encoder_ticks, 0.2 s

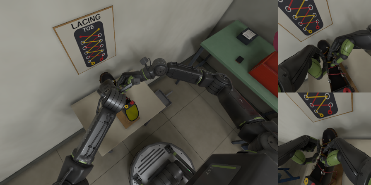R joints 65 33 -65 85 91 -46 62, 559 -1 187, -26 85 -45, 94 11 -33, 6, tips 15 33 125, 16 63 126, 6 44 75, -9 40 66, -22 39 59. L joints 76 24 -70 93 51 -79 68, 562 23 188, -4 -22 -97, -100 1 3, 0, tips 18 -36 106, 20 -50 108, 6 -44 67, -10 -41 60, -22 -40 54. Torso joints 234. Base. Camera 314 154 800, 27 -34 -90, -62 -78 11
2782,2429,1310,3011,3081,1526,2753,6,15,33,125,16,63,126,6,44,75,-9,40,66,-22,39,59,2909,2324,1253,3108,2625,1154,2823,0,18,-36,106,20,-50,108,6,-44,67,-10,-41,60,-22,-40,54,234,0,0,2048

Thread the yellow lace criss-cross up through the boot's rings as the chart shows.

2699,2419,1369,2973,3185,1569,2647,15,15,33,125,12,81,127,6,44,74,-9,40,65,-21,39,59,2909,2323,1253,3104,2627,1155,2820,0,18,-39,105,20,-47,106,6,-44,67,-10,-41,60,-22,-40,54,233,0,0,2048
